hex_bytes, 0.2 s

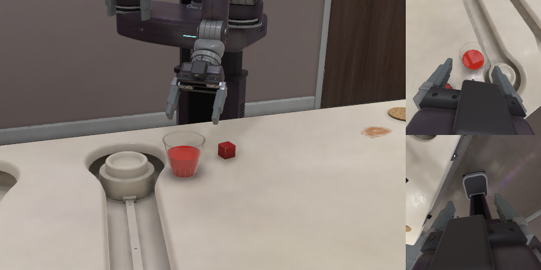R -190 321 1528, 0 100 0, -90 0 44, 94. L -15 476 1203, -20 64 -74, -97 1 26, 94. Camera 593, 1 40 92, 100 -2 0

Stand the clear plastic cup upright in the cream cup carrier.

80080080080080080000080781C900800800800000
